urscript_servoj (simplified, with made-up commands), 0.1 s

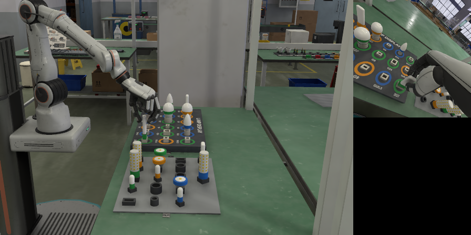R joints 21 -14 137 24 29 -50, 496 -91 130, 2 2 -100, 100 -3 2, 25, tips 21 43 177, 34 89 178, 9 89 177, -14 57 89, -31 56 81. Torso joints 418. Base. Camera 678 -1632 662, -3 95 -32, 100 3 1
servoj([0.3631, -0.2510, 2.3844, 0.4152, 0.4990, -0.8805])
rq_move(209)
set_thumb([0.021, 0.043, 0.177])
set_index([0.034, 0.089, 0.178])
set_middle([0.009, 0.089, 0.177])
set_ring([-0.014, 0.057, 0.089])
set_little([-0.031, 0.056, 0.081])
set_torso([0.418])
set_base([0.000, 0.000, 0.0000])

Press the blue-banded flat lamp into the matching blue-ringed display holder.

rq_move(208)
set_middle([0.009, 0.090, 0.177])
set_ring([-0.014, 0.056, 0.092])
set_little([-0.030, 0.056, 0.083])
set_base([0.000, 0.000, 0.0002])
